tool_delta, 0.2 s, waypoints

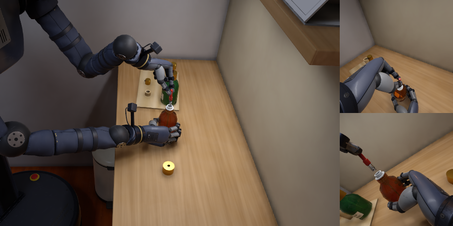R 77 804 875, 34 34 88, 93 0 -36, 59, tips 15 10 124, 21 83 125, 4 85 125, -13 85 121, -28 80 110. L 73 652 878, 44 85 -30, -57 0 -82, 0, tips 16 -33 125, 17 -50 125, 7 -45 63, -10 -43 56, -22 -42 51. Base. Camera 865, 7 65 76, 99 -11 0

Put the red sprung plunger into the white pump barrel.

R500500500500500500485t501538491i499479497m501487498r500494500l500500500 L498500502500501500500t502486496i501507497m500500500r500500500l501500500 B500500500
